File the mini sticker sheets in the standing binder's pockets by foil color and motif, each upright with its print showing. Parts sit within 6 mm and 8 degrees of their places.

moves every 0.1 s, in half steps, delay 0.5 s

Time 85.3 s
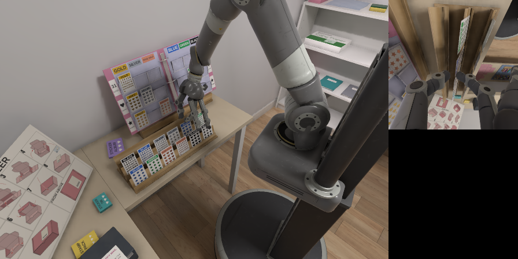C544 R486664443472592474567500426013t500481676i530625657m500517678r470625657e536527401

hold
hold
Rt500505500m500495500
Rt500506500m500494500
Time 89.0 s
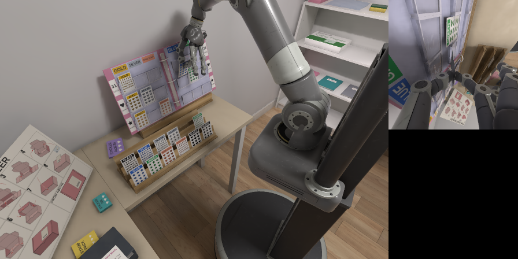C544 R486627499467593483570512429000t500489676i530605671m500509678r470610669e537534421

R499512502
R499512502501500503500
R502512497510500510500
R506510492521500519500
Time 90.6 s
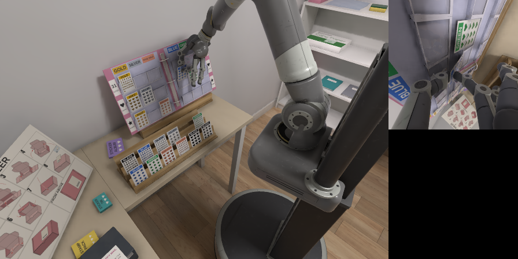C544 R484633501443582507562548438000t500488677i530605671m500509679r470610669e546526414

R500500500t500498500m500502500
Rt500497500m500503500r500499501
Rt500496500m500504500r500499501
Rt500494499i500509494m500506499r500507495
Rt500496499i500514491m500504499
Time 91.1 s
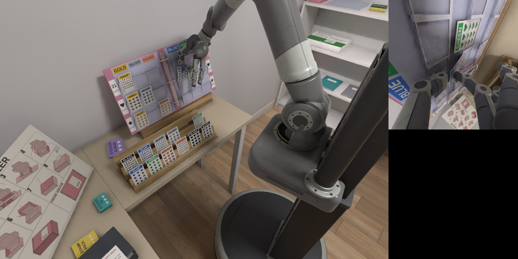C544 R484633501443582507562548438000t500487677i530605671m500510679r470610669e547526414

Ri500514490r500506495
Ri500511492r500505496
Ri500505495r500505496
R501500498i500505496r500507494
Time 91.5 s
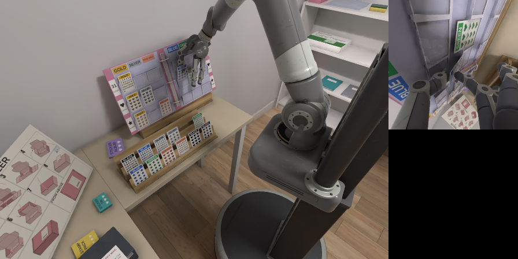C544 R484633501443582507562548438006t500484677i530605671m500514679r470610669e547526414

Ri500505496r500505496
R501498498i500503497r500505496
R501496498i500504496
R501484498t500501500r500505496
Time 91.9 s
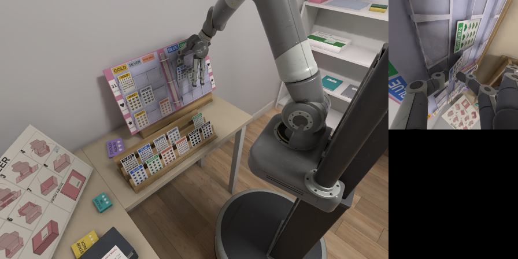C544 R484633501443582507562548438012t500481676i530619662m500517678r470614666e547526414

R503468495498500499500r500504496
R517460483492502494500
R529466464485504490500r500504496
R538486446480504484500r500503497
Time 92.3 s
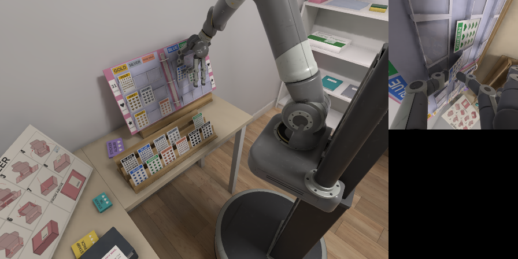C544 R484633500443582507562548438013t500481676i530622659m500517678r470620662e547526414

R539508430478504480500
R530534426479502481500
R519556423481500485500r500503497
R515568425483500486500
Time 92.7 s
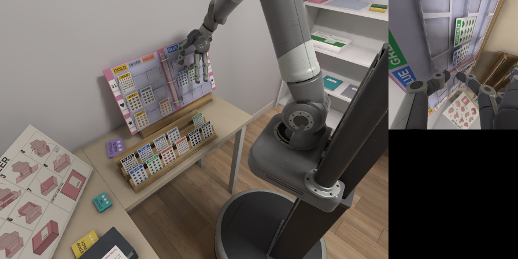C544 R487626497446584504562544435012t500481676i530625657m500517678r470621661e549523411

R516568428484500484500r500503497
R514566427486500485500r500503497
R515568430485500487500r500503497
R513572436486498488500r500503497
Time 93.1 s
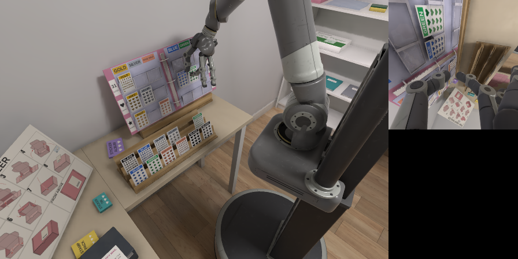C544 R494630482456590493565526428012t500482676i530625657m500517678r470620661e552521406

R509574448488498489500r500503497
R507568466493500493500
R504554483r500505496
R503534495498500499500r500506495
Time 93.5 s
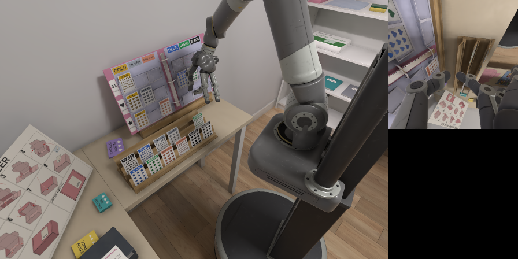C544 R497645466466592482566511426012t500482676i530625657m500517678r470618663e549521404

R500516500
R499506502r500505496
Rr500505496
Rr500505496
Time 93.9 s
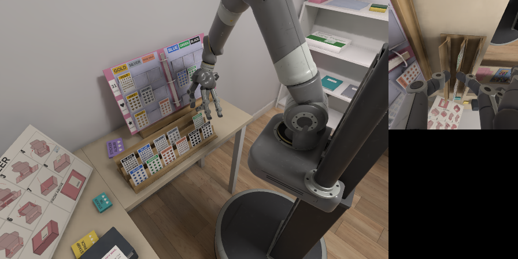C544 R499660456472593476567501426012t500482676i530625657m500517678r470615665e542525406

Rr500503497
hold
hold
R506514495
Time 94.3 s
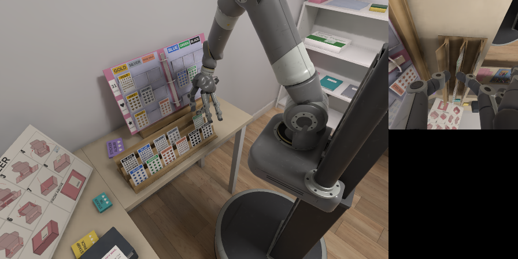C544 R499664456472593475567500426012t500482676i530625657m500517678r470620661e539528408

R511530488
R511536488501500498500
R511534491
R507522493
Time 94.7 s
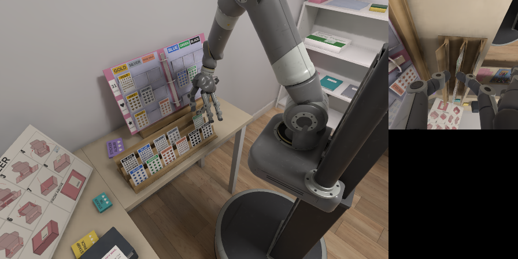C544 R499664456472593475567500426012t500482676i530625657m500517678r470624658e539528408

hold
hold
Rt500504500m500496500
Rt500505500
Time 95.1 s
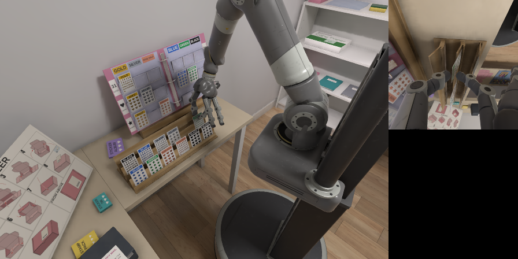C544 R501670453473593475567500426012t500482676i530625657m500517678r470624657e537529410

Rt500505500m500496500
Rt500505500m500495500
Rt500505500
Rt500505500m500495500
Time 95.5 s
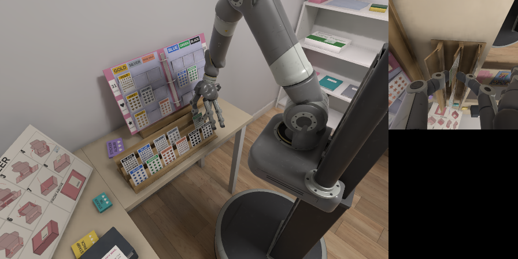C544 R502672453473593475567500426012t500482676i530625657m500517678r470624657e536530410

R500496500t500501499m500499499
R499484502t500503498i500496503m500494497r500497503
R498468503i500493506r500493506
R498456503t500504499i500493506m500494498
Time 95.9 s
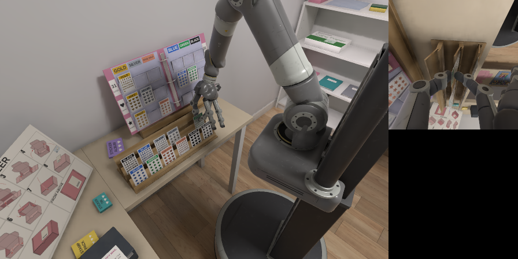C544 R502672453473593475567500426001t500487676i530625657m500512678r470624657e536530410

R499446502501500503500i500493506r500493506
R499424502502500504500i500492506r500493506
R499406504505500503500i500492506
R499402519505498503500i500492505m500494498r500498502
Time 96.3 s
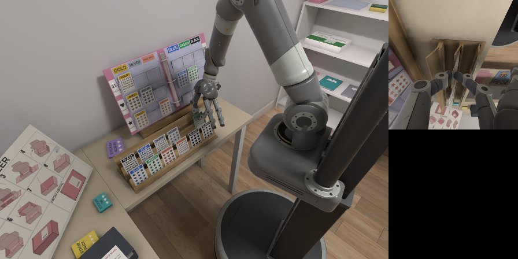C544 R502669453473593475567500426000t500489676i530623658m500510678r470624658e537529410

R497406539502498504500
R495416560i500495503
R496426573502498501500
R494432579503498502500
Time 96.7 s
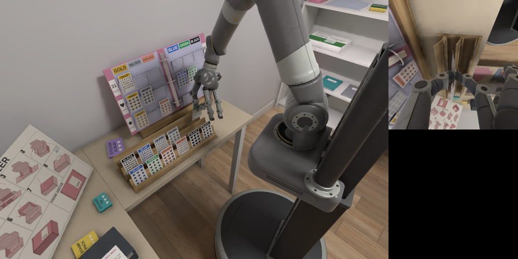C544 R501655454471593477567503426000t500490676i530614665m500510678r470615665e545523404

R494434583
R494434583502498501500
R494436583502498501500
R492436582503498502500
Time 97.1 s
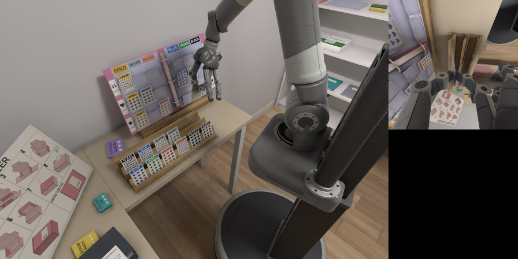C544 R501635463469593479567506426000t500490676i530607670m500510678r470612667e555518400

R492434582
R494434583502498504500
R492438585502498504500
R489450587
